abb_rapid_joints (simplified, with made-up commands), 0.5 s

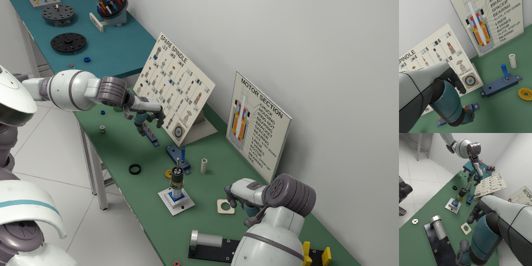R joints 75 55 -28 107 101 -92 -47, 640 -286 219, 0 1 -100, 4 100 1, 27, tips 24 25 133, 25 91 135, 9 54 93. L joints 58 56 -34 133 32 -87 57, 632 246 112, 6 -2 -100, -99 -9 -6, 28, tips 22 -25 153, 22 -92 154, 8 -54 93. Torso joints 393. Base. Camera 162 -707 1143, 42 57 -70, 84 -54 7
T_ROB_R: MoveAbsJ [75.0,55.3,-27.7,106.7,100.7,-92.4,-46.5], v10, fine, tool0;
T_ROB_R: g_MoveTo 27.1;
T_ROB_R: Set_thumb [24.0,25.3,132.9];
T_ROB_R: Set_index [24.6,91.4,134.7];
T_ROB_R: Set_middle [8.7,54.3,92.5];
T_ROB_L: MoveAbsJ [58.4,55.7,-33.6,132.6,32.2,-86.6,57.1], v10, fine, tool0;
T_ROB_L: g_MoveTo 28.1;
T_ROB_L: Set_thumb [21.5,-24.5,153.1];
T_ROB_L: Set_index [21.9,-91.8,154.3];
T_ROB_L: Set_middle [8.4,-54.4,92.8];
Set_torso [392.6];
Set_base [0.0,0.0,0.0];

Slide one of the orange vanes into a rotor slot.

T_ROB_R: MoveAbsJ [75.0,55.2,-27.8,106.7,100.7,-92.4,-46.5], v10, fine, tool0;
T_ROB_R: g_MoveTo 27.7;
T_ROB_R: Set_thumb [24.0,25.3,132.8];
T_ROB_R: Set_index [24.5,91.4,134.7];
T_ROB_R: Set_middle [8.7,54.3,92.7];
T_ROB_L: MoveAbsJ [53.3,56.5,-34.1,130.5,25.4,-84.0,60.9], v150, fine, tool0;
T_ROB_L: g_MoveTo 27.9;
T_ROB_L: Set_thumb [21.6,-24.1,153.2];
T_ROB_L: Set_index [21.8,-91.5,154.2];
T_ROB_L: Set_middle [8.8,-54.4,92.4];
Set_base [0.0,0.2,0.0];
